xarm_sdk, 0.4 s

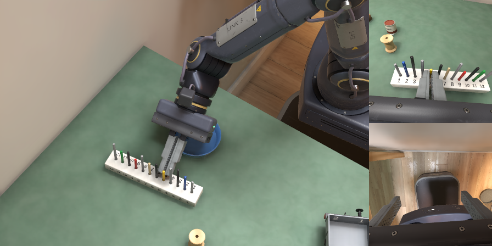R 374 48 968, 0 0 -100, 0 -100 0, 110. L 291 571 844, -5 81 -59, 100 5 -1, 4. Camera 7 1064 1875, 25 -49 -84, -88 -48 2
right.set_servo_cartesian([374.3, 47.9, 968.2, 179.9, 0.1, 0.0])
right.set_gripper_position(850)
left.set_servo_cartesian([290.7, 570.7, 844.2, -179.2, -54.1, 92.2])
left.set_gripper_position(29)

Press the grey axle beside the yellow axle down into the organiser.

right.set_servo_cartesian([374.3, 47.8, 968.2, 179.9, 0.1, 0.0])
left.set_servo_cartesian([292.2, 547.1, 855.5, -179.3, -54.0, 92.2])
left.set_gripper_position(144)
